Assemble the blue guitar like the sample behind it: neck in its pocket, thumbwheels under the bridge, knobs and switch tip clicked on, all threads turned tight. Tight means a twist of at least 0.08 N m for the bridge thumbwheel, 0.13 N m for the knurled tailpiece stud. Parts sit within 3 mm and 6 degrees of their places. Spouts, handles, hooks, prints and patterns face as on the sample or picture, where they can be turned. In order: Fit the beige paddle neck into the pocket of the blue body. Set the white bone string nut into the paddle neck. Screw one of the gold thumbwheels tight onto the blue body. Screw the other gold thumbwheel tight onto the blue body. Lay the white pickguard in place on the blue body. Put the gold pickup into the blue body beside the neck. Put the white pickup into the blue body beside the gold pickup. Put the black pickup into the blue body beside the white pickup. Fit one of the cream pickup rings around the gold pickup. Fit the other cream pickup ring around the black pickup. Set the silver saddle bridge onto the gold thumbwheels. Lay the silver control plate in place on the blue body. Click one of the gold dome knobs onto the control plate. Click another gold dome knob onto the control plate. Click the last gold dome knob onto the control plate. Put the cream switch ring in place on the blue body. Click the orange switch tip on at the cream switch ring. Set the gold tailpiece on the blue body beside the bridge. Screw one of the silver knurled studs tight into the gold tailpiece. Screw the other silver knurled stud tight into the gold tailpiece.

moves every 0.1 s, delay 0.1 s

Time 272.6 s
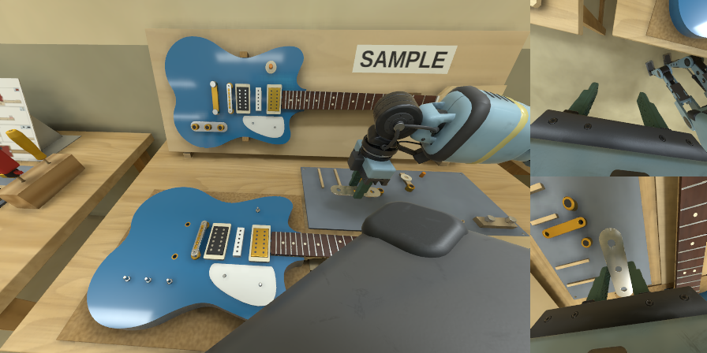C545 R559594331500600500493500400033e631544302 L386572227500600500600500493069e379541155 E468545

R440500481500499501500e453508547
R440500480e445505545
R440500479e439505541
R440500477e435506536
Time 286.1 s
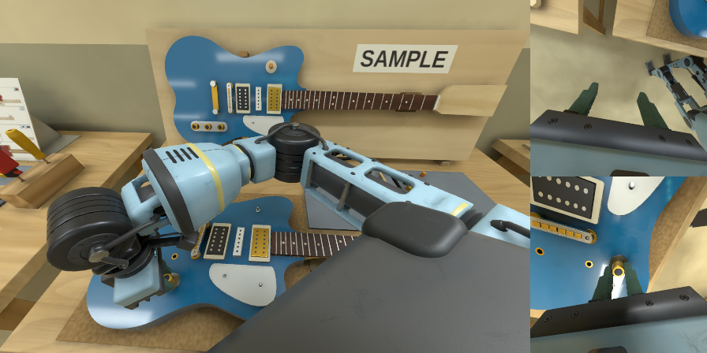C545 R451602277500600500546500411021e514554322 L386572226500600500600500493069e379541155 E468545

hold
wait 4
R500498500500500500510
R500498500500500500507
hold
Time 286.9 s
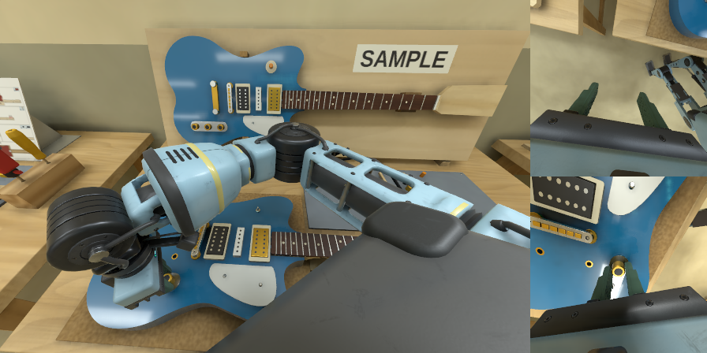C545 R451602277500600500546500411030e514554322 L386572227500600500600500493069e379541155 E468545

hold
hold
hold
R500492500
R501482501
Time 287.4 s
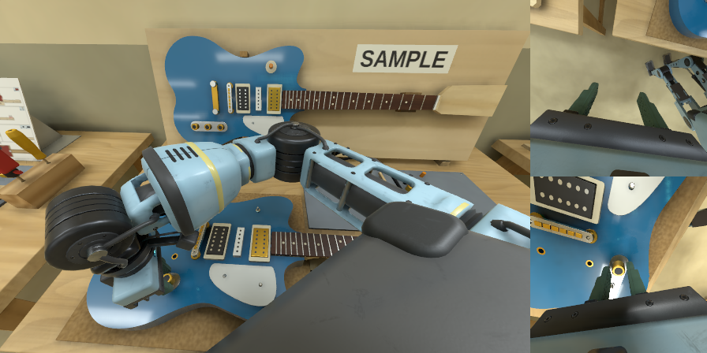C545 R451602277500600500546500411028e514554322 L386572227500600500600500493069e379541155 E468545

R505472503
R512470507500500500504
R526479515
R541492522
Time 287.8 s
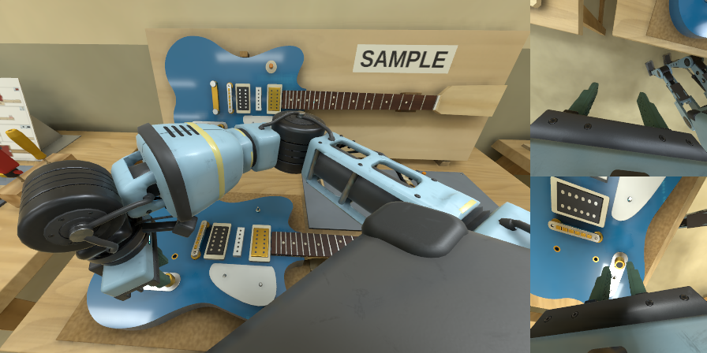C545 R454591278500600500546500411030e516549324 L386572227500600500600500493069e379541155 E468545

R551500528
R557503531
R559503531e567502519
R559503531e570501513
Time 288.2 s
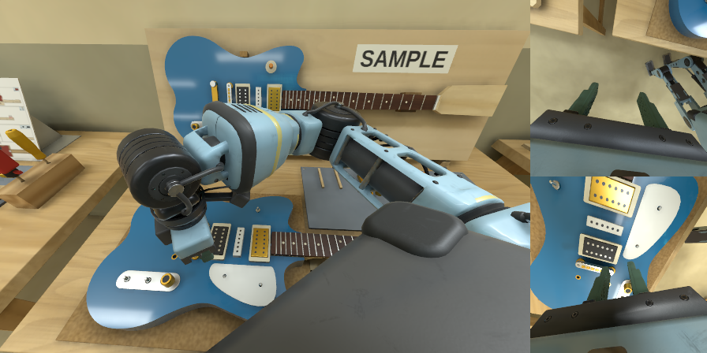C545 R474589290499600500546500411032e537549333 L386572227500600500600500493069e379541155 E468545

R559503531e572502506
R559504532e574502499
R559504532
R559503530
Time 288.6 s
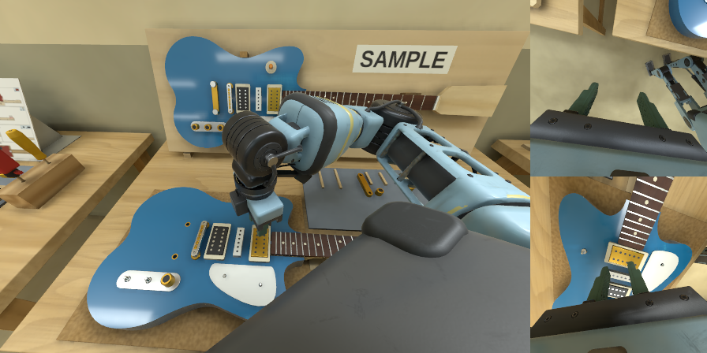C545 R500591304499600500546500411032e569550337 L386572227500600500600500493069e379541155 E468545

R559503529500500499500
R559503529
R561503528
R561503527
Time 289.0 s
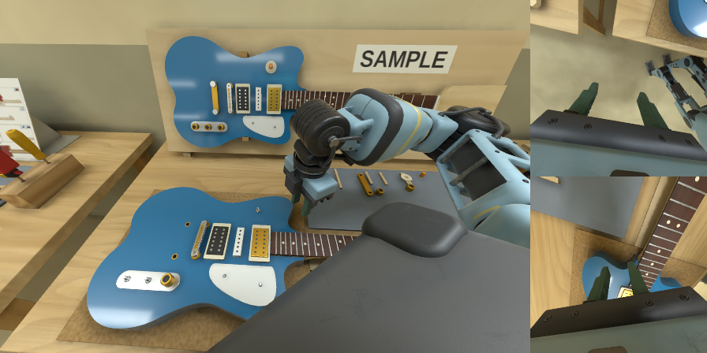C545 R525592318499600500546500411032e602550327 L386572227500600500600500493069e379541155 E468545

R561503526
R561503526
R561503525
R561503525e530490457
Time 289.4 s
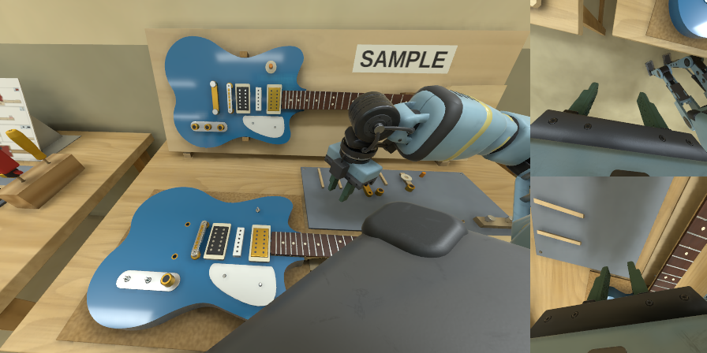C545 R552594330499600500546500411032e627545307 L386572227500600500600500493069e379541155 E468545

R561504524
R559505524
R552509521
R543512517
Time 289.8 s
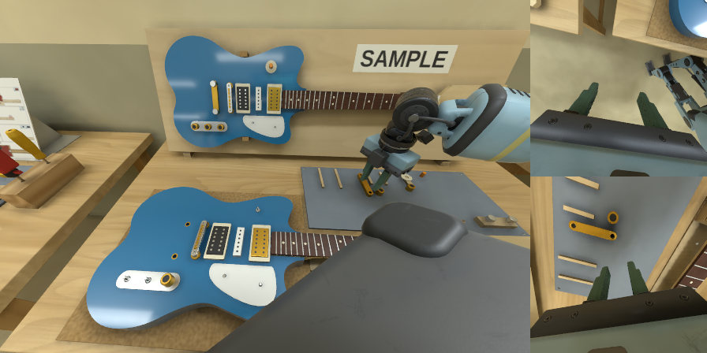C545 R579595341499600500546500411032e638541289 L386572227500600500600500493069e379541155 E468545

R531512512
R521510508e502502495
R510505504
R503501502
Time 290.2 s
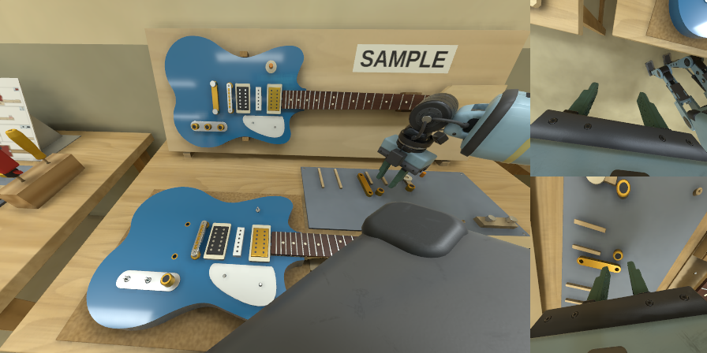C545 R593601346499600500546500411032e640540284 L386572227500600500600500493069e379541155 E468545

hold
hold
R500506500
R500513499
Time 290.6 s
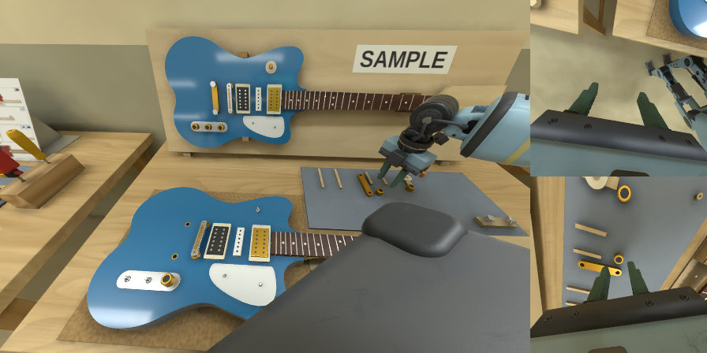C545 R594601347500600500546500411032e640540284 L386572227500600500600500493069e379541155 E468545

R500521499
R500525500
R500522500
R499515500
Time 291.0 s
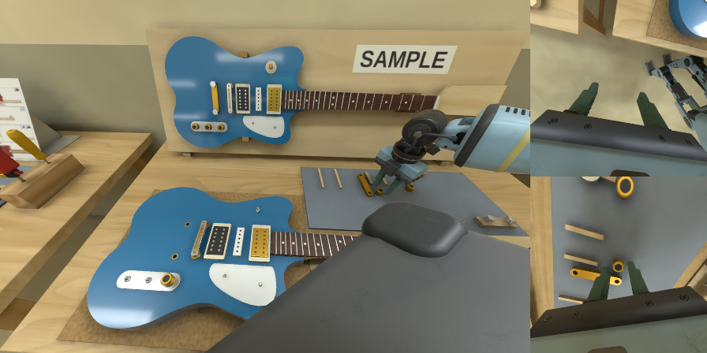C545 R594611347500600500546500411032e640540285 L386572227500600500600500493069e379541155 E468545

R500507500
hold
hold
R500500500500500500479
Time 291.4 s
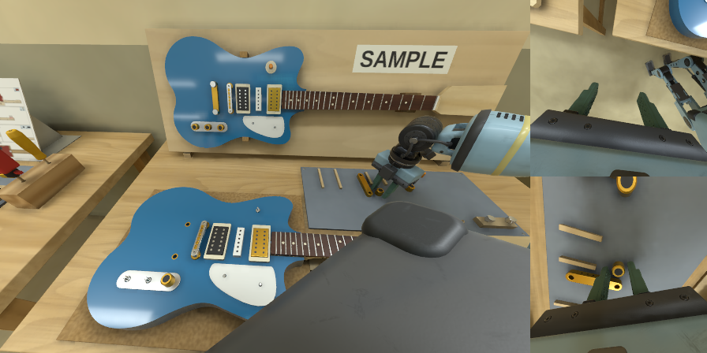C545 R594613347500600500546500411032e639540286 L386572227500600500600500493069e379541155 E468545

hold
hold
hold
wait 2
R500491500
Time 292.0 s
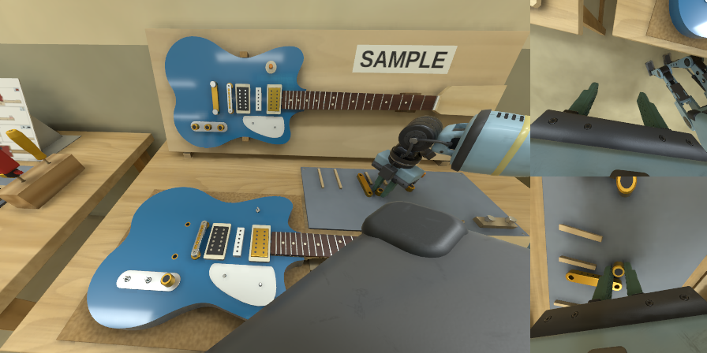C545 R594613347500600500546500411021e639540286 L386572227500600500600500493069e379541155 E468545

R499481500
R498467499
R495457498e501502497
R484462494
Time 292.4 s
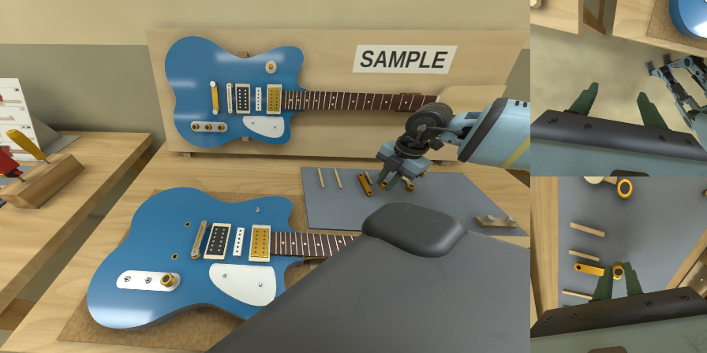C545 R593603347500600500546500411021e640539284 L386572227500600500600500493069e379541155 E468545

R471475489
R456488483
R445497478
R440501476
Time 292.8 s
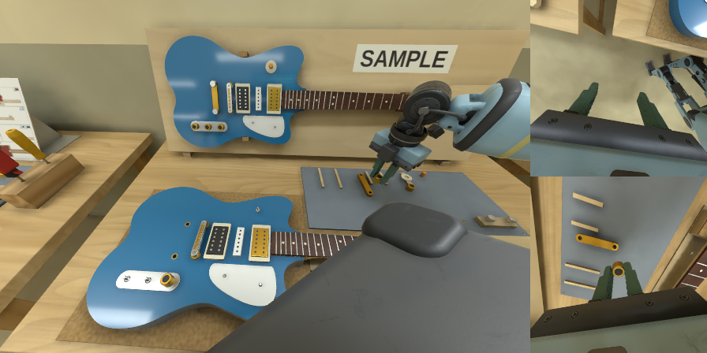C545 R579593340500600500546500411021e638540288 L386572227500600500600500493069e379541155 E468545

R439501476
R439500476
R439500475
R439501475e456511548
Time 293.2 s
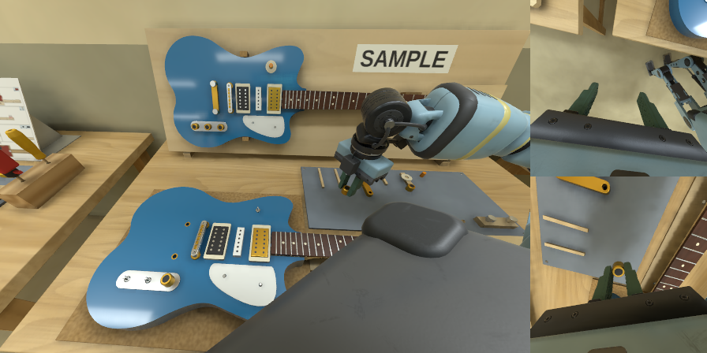C545 R552593329500600500546500411021e628544305 L386572227500600500600500493069e379541155 E468545

R439501475e448508547
R440499476
R440500475
R440500474
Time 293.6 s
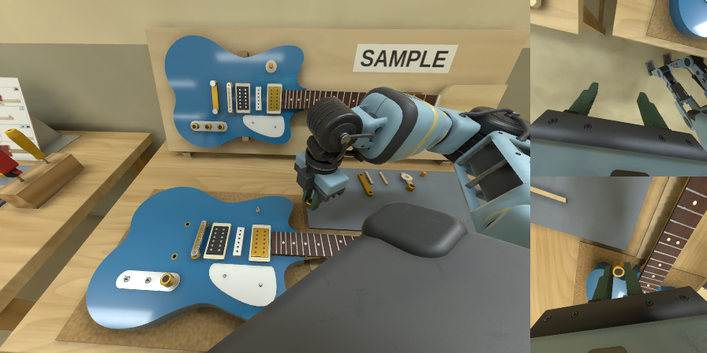C545 R526593318500600500546500411021e605549325 L386572226500600500600500493069e379541155 E468545

R440500473
R440500473e426502517
R440500473e428499510
R440500473e427499502
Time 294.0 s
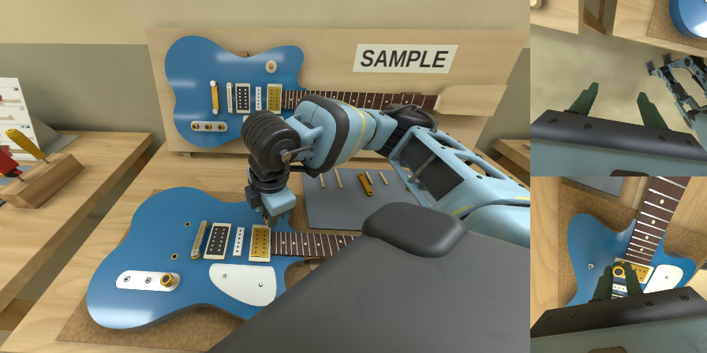C545 R499593306501600500546500411021e573552336 L386572227500600500600500493069e379541155 E468545

R440500472
R440500472
R440500472
R440500473
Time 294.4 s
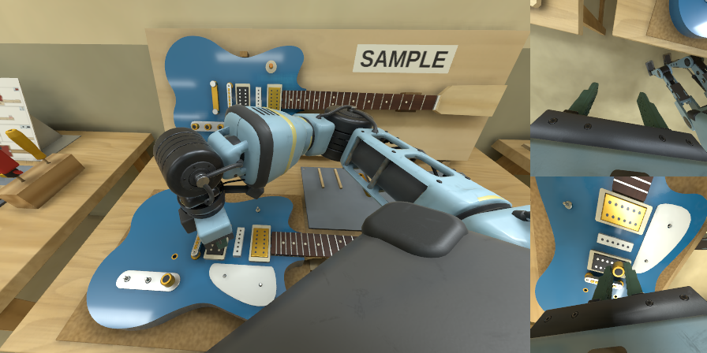C545 R473593293501600500546500411021e542552335 L386572227500600500600500493069e379541155 E468545

R441500473
R444502475
R450505478
R464506484
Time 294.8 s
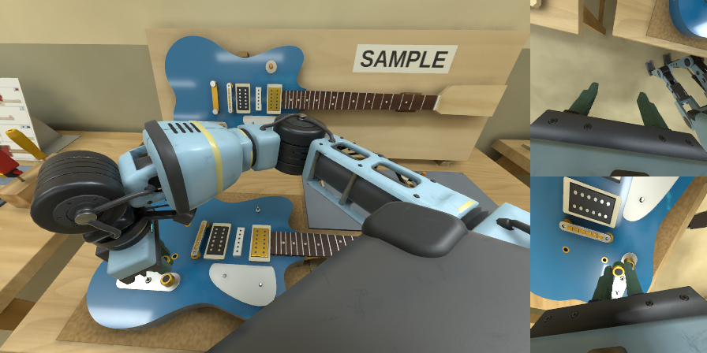C545 R449594281501600500546499411021e516551323 L386572227500600500600500493069e379541155 E468545

R478505490
R490503496
R497501500
hold
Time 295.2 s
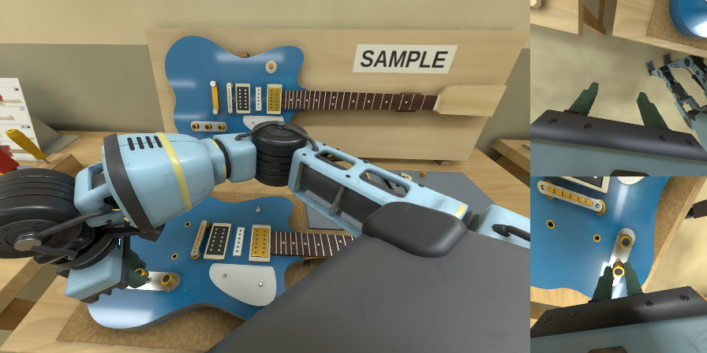C545 R440595277500600500546500411021e507551316 L386572227500600500600500493069e379541155 E468545

hold
R499506500
R499511500
R499512500
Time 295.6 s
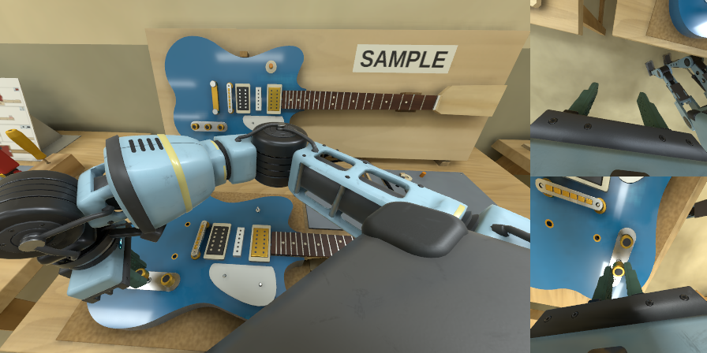C545 R440597277500600500546500411021e507551316 L386572227500600500600500493069e379541155 E468545

R500511500
R500511500
R500511500
R500509500
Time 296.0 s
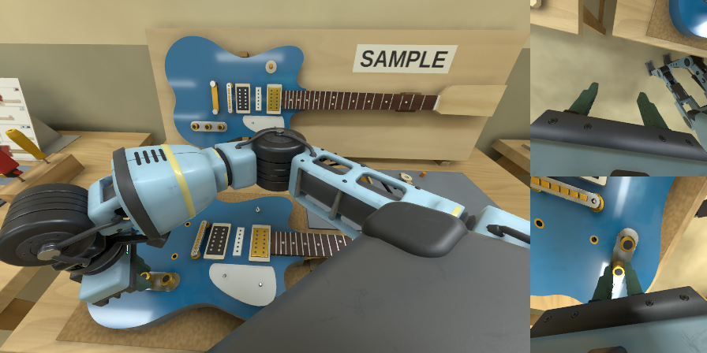C545 R440602277500600500546500411021e507554316 L386572227500600500600500493069e379541155 E468545

R500511500
hold
R500511500
hold
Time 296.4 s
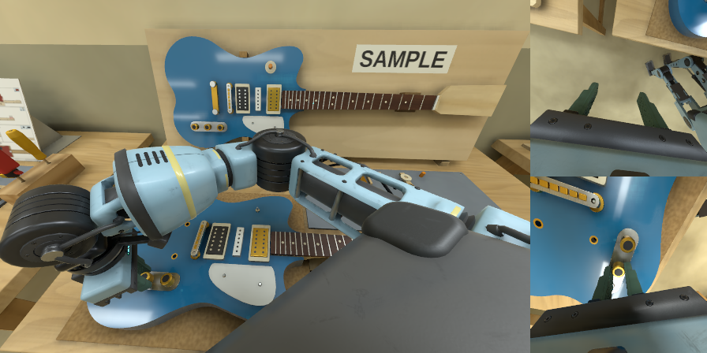C545 R440602277500600500546500411021e507555316 L386572227500600500600500493069e378541155 E468545

hold
R500505500
R500500500
R500498500
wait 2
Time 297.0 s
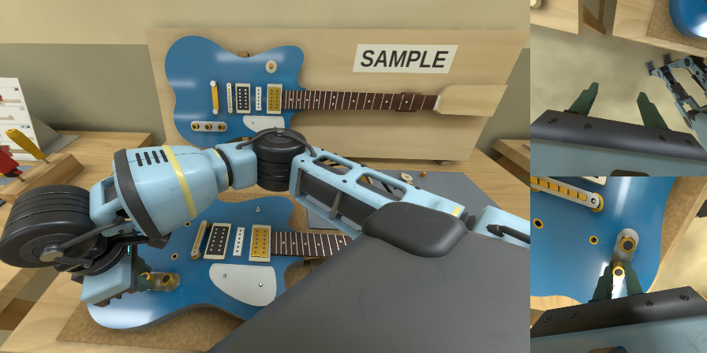C545 R440602277500600500546500411021e507554316 L386572227500600500600500493069e379541155 E468545

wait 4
R500498500500500500510
R500498500500500500507
hold
R500501500
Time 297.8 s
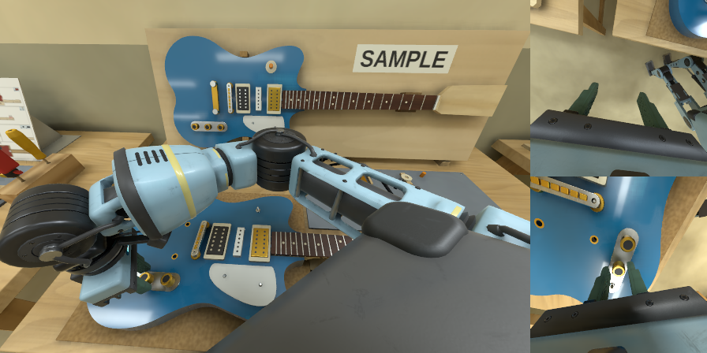C545 R440601277500600500546500411028e507554316 L386572227500600500600500493069e379541155 E468545

hold
hold
hold
R500492500
R501482501
